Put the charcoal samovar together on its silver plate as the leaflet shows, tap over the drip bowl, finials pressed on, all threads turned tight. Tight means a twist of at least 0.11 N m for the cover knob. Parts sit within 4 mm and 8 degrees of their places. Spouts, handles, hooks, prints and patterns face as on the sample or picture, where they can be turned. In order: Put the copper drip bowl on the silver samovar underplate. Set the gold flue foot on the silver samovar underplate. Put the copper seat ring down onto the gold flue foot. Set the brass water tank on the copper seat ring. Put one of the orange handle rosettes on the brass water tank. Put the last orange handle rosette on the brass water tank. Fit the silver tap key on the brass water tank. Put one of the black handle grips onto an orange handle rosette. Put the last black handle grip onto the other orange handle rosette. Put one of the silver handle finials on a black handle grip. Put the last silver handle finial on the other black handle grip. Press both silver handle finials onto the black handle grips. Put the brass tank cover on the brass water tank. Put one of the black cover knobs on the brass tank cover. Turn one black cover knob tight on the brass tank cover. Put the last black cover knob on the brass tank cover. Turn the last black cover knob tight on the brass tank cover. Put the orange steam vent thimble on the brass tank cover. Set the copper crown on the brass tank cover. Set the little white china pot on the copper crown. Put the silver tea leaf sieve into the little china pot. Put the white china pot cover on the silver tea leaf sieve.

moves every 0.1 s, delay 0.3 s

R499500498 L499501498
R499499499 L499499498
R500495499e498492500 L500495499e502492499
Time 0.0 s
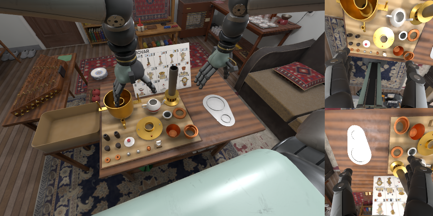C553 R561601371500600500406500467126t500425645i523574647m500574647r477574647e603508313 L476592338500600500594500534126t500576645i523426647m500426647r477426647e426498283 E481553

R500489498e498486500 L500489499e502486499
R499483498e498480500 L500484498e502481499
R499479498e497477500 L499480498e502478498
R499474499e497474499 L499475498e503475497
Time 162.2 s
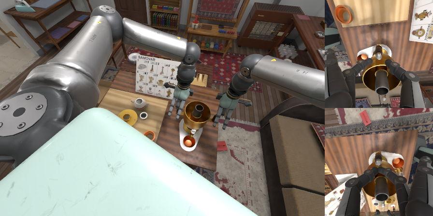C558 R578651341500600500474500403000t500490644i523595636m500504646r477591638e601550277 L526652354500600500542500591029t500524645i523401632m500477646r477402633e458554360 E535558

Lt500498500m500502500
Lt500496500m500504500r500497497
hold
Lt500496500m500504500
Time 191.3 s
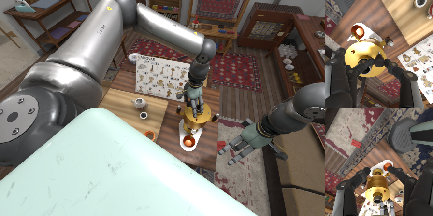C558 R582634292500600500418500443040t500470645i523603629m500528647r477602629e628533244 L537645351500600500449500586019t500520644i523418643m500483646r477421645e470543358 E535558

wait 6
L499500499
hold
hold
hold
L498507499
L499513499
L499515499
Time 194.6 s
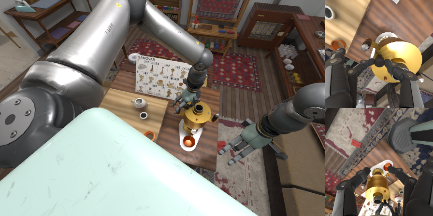C558 R582634292500600500418500443040t500470645i523603629m500528647r477602629e627533244 L537653351500600500599500515019t500521645i523418643m500484646r477421645e476539356 E535558

L499500500500550500500e499498500
L499500500500550499500
L499500500499549499500e498497500
L499500500500549500500
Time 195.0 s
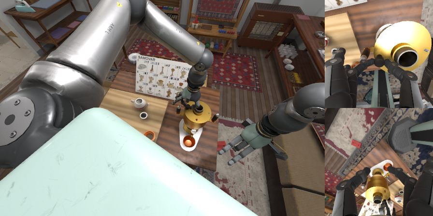C558 R582634292500600500418500443040t500470645i523603629m500528647r477602629e627533244 L537653351499600501582501443019t500521645i523418643m500484646r477421645e477538356 E535558

L499500500500548500500
L499500499500542500500
L499500499500531500500
L498500500500518499500
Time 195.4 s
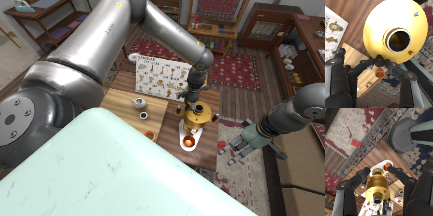C558 R582634292500600500418500443040t500470645i523603629m500528647r477602629e628533244 L537653351500600500522500402019t500520645i523418643m500484646r477421645e477538356 E535558

L498500500
hold
hold
Lt500490496i500501500m500513495
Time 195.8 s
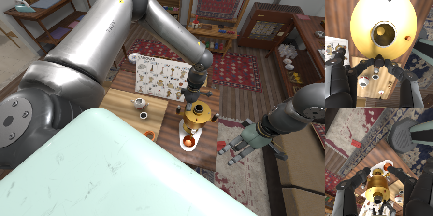C558 R582634292500600500418500443040t500470645i523603629m500528647r477602629e627533244 L537653351500600501482501402019t500520645i523418643m500484646r477421645e478535355 E535558

Lt500497499m500505499
Lt500501500i500499500m500499500
Li500499500
Lt500501500
Lt500501500m500500499
Lt500503500m500497500
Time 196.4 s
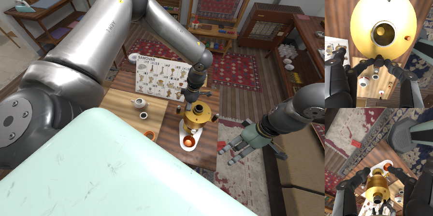C558 R582634292500600500418500443040t500470645i523603629m500528647r477602629e627533244 L537653351500600501483501402021t500521645i523418644m500482647r477421645e478535355 E535558

Lm500497500
Li500498498m500497500r500497499
Li500490494m500498500r500487493
L499500500500498500500i500488492m500498500r500486492
L499499500500487500500i500487491r500489493
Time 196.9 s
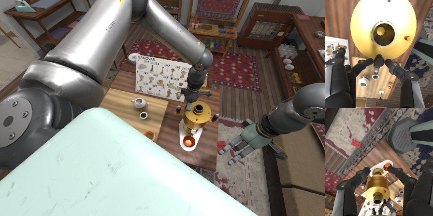C558 R582634292500600500418500443040t500470645i523603629m500528647r477602629e627533244 L537653351500600500483501402027t500524645i523418644m500479646r477421645e478535355 E535558

L499497500500475500500i500491493r500492494
L498496500500463500500i500492493r500493495
L498496499500455500500i500494495r500492494
L498498499500451500500r500494494
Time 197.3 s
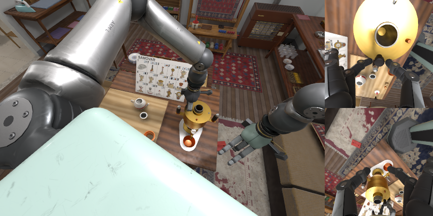C558 R582634292500600500418500443040t500470645i523603629m500528647r477602629e627533244 L537652351500600500496501400030t500525645i523405635m500477646r477407637e478535355 E535558

L498499500500450500500r500496496
L498500500499450500500
L499500499500451500500
L499501499500450500500
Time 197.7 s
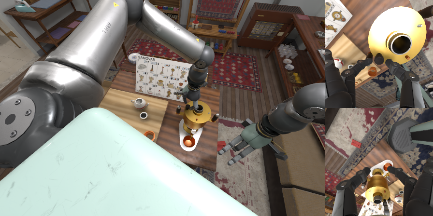C558 R582634292500600500418500443040t500470645i523603629m500528647r477602629e627533244 L537651351500600501560500420030t500525645i523397629m500477646r477400631e475539357 E535558

L499501499500451500500e497504501
L498501500500451500500
L499501499500451500500
L499501499500451500500
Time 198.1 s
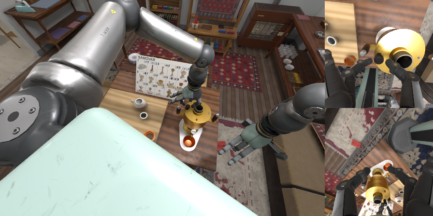C558 R582634292500600500418500443040t500470645i523603629m500528647r477602629e627533244 L537650351500600500599500484030t500525645i523397629m500477646r477398629e472544358 E535558

L499500499500450500500
L499501500500451500500e499504500
L499501500500450500500e501494500
L499501500500451500500
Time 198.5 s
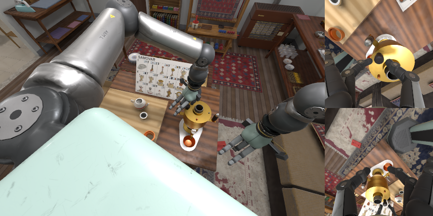C558 R582634292500600500418500443040t500470645i523603629m500528647r477602629e627533244 L537650351500600500583500556030t500525645i523397629m500477646r477398629e470548358 E535558

L499501499500451500500e500500500
L499504500500450500500
L500505501500451500500
L498507500500459500500e502498500
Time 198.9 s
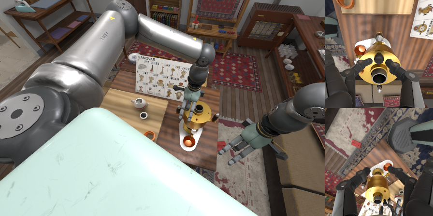C558 R582634292500600500418500443040t500470645i523603629m500528647r477602629e627533244 L537650351500600500523500597030t500525645i523397629m500477646r477398629e470550359 E535558

L499505499500468500500e504492501
L499503499500482500500e503493500
hold
hold
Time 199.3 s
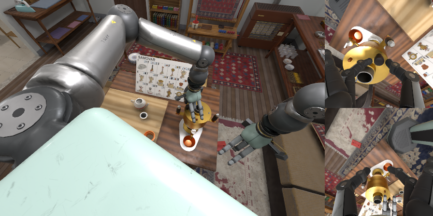C558 R582634292500600500418500443040t500470645i523603629m500528647r477602629e628533244 L537652351500600500458500591030t500525645i523397629m500477646r477398629e470553358 E535558

L499501500500500499500
hold
hold
hold
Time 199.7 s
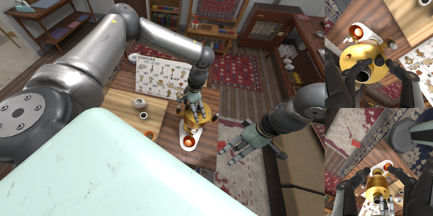C558 R582634292500600500418500443040t500470645i523603629m500528647r477602629e627533244 L537653351500600500449500586030t500525645i523397629m500477646r477398629e471552358 E535558

Lt500497500m500503500
Lt500495500m500504500
Lm500504500
Lt500495500m500504500
Lt500501500m500504500
Lt500501500m500504500
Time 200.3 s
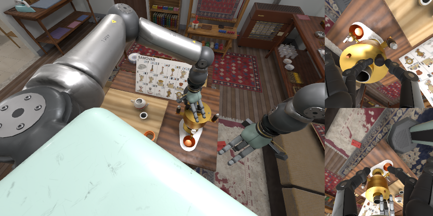C558 R582634292500600500418500443040t500470645i523603629m500528647r477602629e627533244 L538653351500600500448500586025t500522645i523397629m500480646r477398629e470552358 E535558

Lt500496499i500501501m500504499
Lt500490497i500504504m500510496r500503503
Lt500485495i500506505m500517493r500506505
Li500507506m500517493r500506505
L499500500500507500500t500486495i500508506m500518493r500506505
L499500499500519500500i500505504r500506505
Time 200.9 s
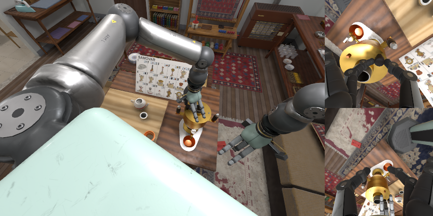C558 R582634292500600500418500443040t500470645i523603629m500528647r477602629e627533244 L538653351500600500448500586019t500520645i523399631m500483646r477399630e470552358 E535558

L498500499500531500500i500504503r500507505
L498501499500542500500i500504503r500507504
L498501499500548500500i500502502r500507504
L498500499500549500500r500507504e506483498
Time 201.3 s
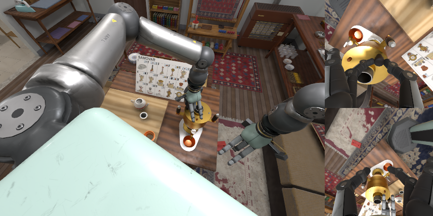C558 R582634292500600500418500443040t500470645i523603629m500528647r477602629e627533244 L538653351500600500466500594018t500519645i523408638m500483646r477406637e471552358 E535558

L498501500500549500500r500507504
L498501500500549500500r500507503
L498500500500549500500
L498501500500550499500i500499499m500519492r500504502
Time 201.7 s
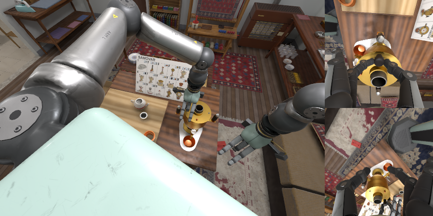C558 R582634292500600500418500443040t500470645i523603629m500528647r477602629e627534244 L537653350500600500537500593018t500519645i523412641m500483646r477415642e472548358 E535558

L498501500500550499500e504482497
L498500500500550500500
L498501500500549500500
L499501500500549500500
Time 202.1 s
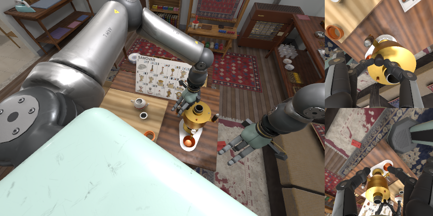C558 R582634292500600500418500443040t500470645i523603629m500528647r477602629e627534244 L537653350500600500591500542018t500519645i523414642m500483646r477421645e474544357 E535558

L499500501500551499500e500493499
L498501501500550499500
L498501501500550499500e498498500
L499501500500549500500
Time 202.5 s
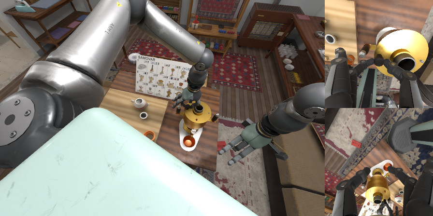C558 R582634292500600500418500443040t500470645i523603629m500528647r477602629e627533244 L537653351499600500595501469018t500519645i523416643m500483646r477422645e477538356 E535558

L499501500500550500500
L499501500500549500500
L499501500500545500500
L499501500500537500500
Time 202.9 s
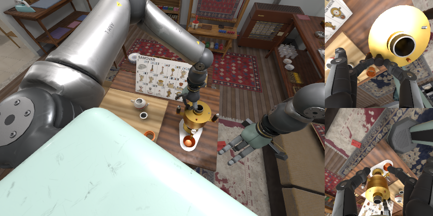C558 R582634292500600500418500443040t500470645i523603629m500528647r477602629e628533244 L537653351500600500548500412018t500519645i523416643m500483646r477422645e477538356 E535558

L499501500500525499500
L499501500499511499500
hold
L498501500500500500500
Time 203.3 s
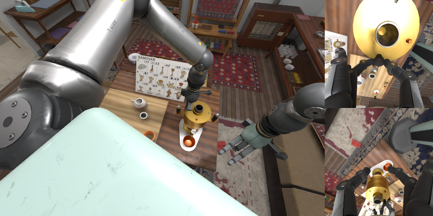C558 R582634292500600500418500443040t500470645i523603629m500528647r477602629e627533244 L537653351499600501488501401018t500519645i523416643m500483646r477422645e480534354 E535558

hold
Lt500493498i500498499m500510497
Lt500501500i500499500m500501500
Lm500499500
L499501500
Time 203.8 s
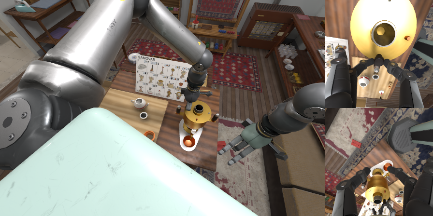C558 R582634292500600500418500443040t500470645i523603629m500528647r477602629e627533244 L537653351500600500482500402018t500519645i523416643m500483646r477422645e479533354 E535558

Lt500501500i500501500m500499500
Li500499500m500499500r500498499
Lt500504500i500498499m500496500r500495498
Lt500504500i500499500
Lt500503500i500496497r500495497
Lt500501500i500492494r500489493
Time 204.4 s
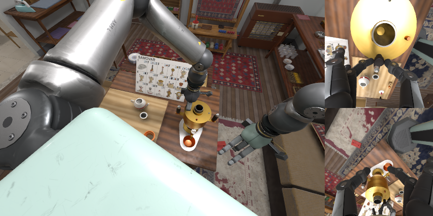C558 R582634292500600500418500443040t500470645i523603629m500528647r477602629e627533244 L537653351500600500483500402023t500522645i523416643m500481647r477422645e480533354 E535558

L498499500500493500500i500491493r500487492
L498497500500481500500i500485488r500486490
L499496499500469500500r500489492
L499496499500458500500r500493494
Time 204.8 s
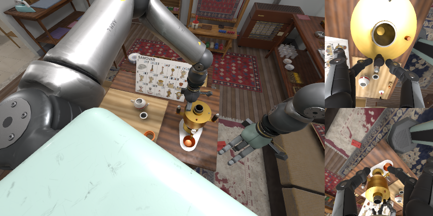C558 R582634292500600500418500443040t500470645i523603629m500528647r477602629e627533244 L537653351500600500483500402030t500525645i523414642m500477647r477415642e480533354 E535558

L499497500500453500500i500493495r500496496
L499499500500452500500i500494495r500499499
L498500500500450500500r500496496
L498500500500449500500i500497497r500496496e495505502
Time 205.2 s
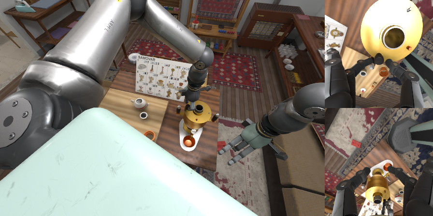C558 R582634292500600500418500443040t500470645i523603629m500528647r477602629e627533244 L537651351500600500527500404030t500525645i523404635m500477647r477399630e477535355 E535558

L499501499500451500500
L499501499500451500500r500498498
L499501499500450500500
L499500500500450500500r500498498
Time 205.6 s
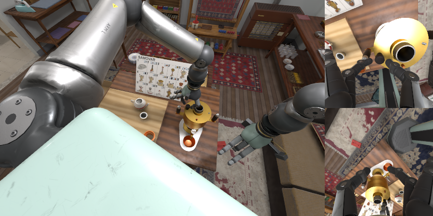C558 R582634292500600500418500443040t500470645i523603629m500528647r477602629e627533244 L537651351500600500586500449030t500525645i523399630m500477647r477400632e474540357 E535558

L499501500500451500500
L499501499500450500500e499505500
L499501499500450500500r500495495
L499501499500451500500
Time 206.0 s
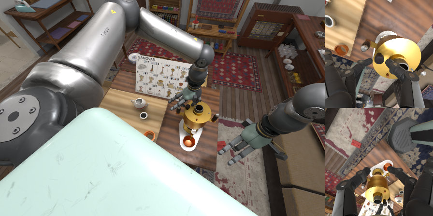C558 R582634292500600500418500443040t500470645i523603629m500528647r477602629e627534244 L537651351500600500598500520030t500525645i523398629m500477647r477402633e471545358 E535558

L499501500500451500500
L499501500500450500500
L499503500500450500500e500503500
Re501495497 L499505500500450500500e504494499
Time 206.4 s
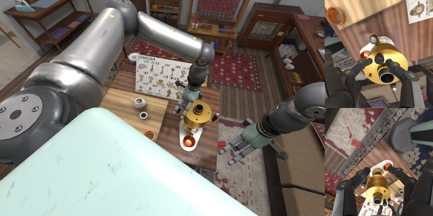C558 R582633292500600500418500443040t500470645i523603629m500528647r477602629e627533244 L537650351500600500557500582030t500525645i523398629m500477647r477402634e470549359 E535558

L500505500500454500500e504494500
L499505500500463500500
L499505500500476500500
L498503500500489500500
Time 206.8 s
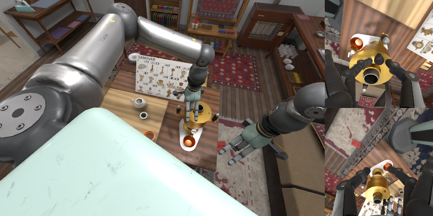C558 R582634292500600500418500443040t500470645i523603629m500528647r477602629e628533244 L537651351500600500485500599030t500525645i523398629m500477647r477402633e470552359 E535558

hold
hold
hold
hold
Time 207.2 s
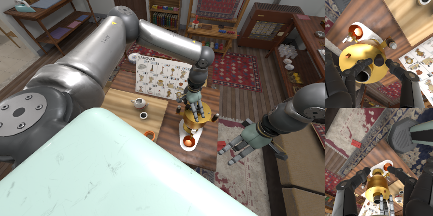C558 R582634292500600500418500443040t500470645i523603629m500528647r477602629e627533244 L537653351500600500449500586030t500525645i523398629m500477647r477402633e470554358 E535558

L499501500
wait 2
Lt500498500m500502500
Lt500494500m500505500
hold
Lt500494500m500505500
Lt500499500m500505500
Lt500497499m500504499
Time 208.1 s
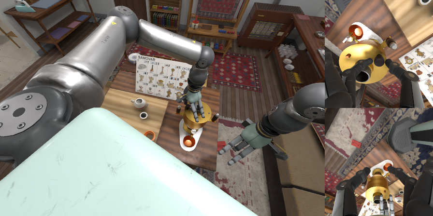C558 R582634292500600500418500443040t500470645i523603629m500528647r477602629e627533244 L538653351500600500449500586026t500523645i523398629m500479647r477402633e470554359 E535558

Lt500492497i500504503m500511496r500498498
Lt500487495i500506505m500518492r500501501
L499501500500502500500t500486495i500506505m500519492r500504503
L499501500500512500500t500486495i500506505m500519492r500505504
L498501499500525500500t500486495i500506505r500505504
L498501499500538500500i500507505r500505503
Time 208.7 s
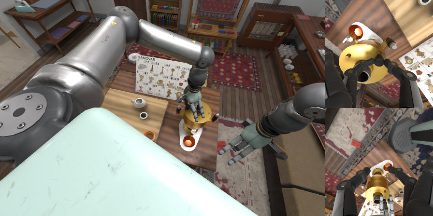C558 R582634292500600500418500443040t500470645i523603629m500528647r477602629e627533244 L537653351500600500449500586019t500520645i523401632m500483646r477403634e470554358 E535558

L499501500500545500500i500507504
L499501500500549499500i500507504r500503502e503484499
L498501499500549499500i500507504r500505503
L498501499500550500500i500507504
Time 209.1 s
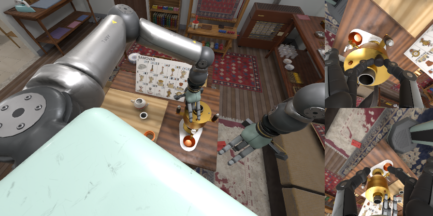C558 R582634292500600500418500443040t500470645i523603629m500528647r477602629e627533244 L537653351500600500481500598019t500519645i523408638m500483646r477409639e471552358 E535558

L498501500500550500500i500507503r500503502
L498501500500550500500i500505502r500502501e505485498
L498501500500549500500
L498501500500550500500
